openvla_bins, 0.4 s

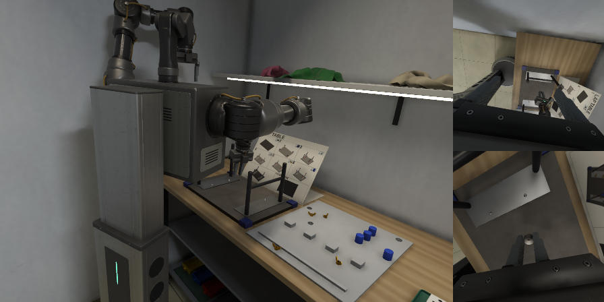R 54 107 1302, -16 90 41, 89 -6 46, 19. L -203 -352 1293, -7 96 28, 83 -10 55, 110. Base. Camera 573, 6 -96 -29

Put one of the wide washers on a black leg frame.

49 139 147 148 100 126 1 128 128 128 128 128 128 255 128 128 128
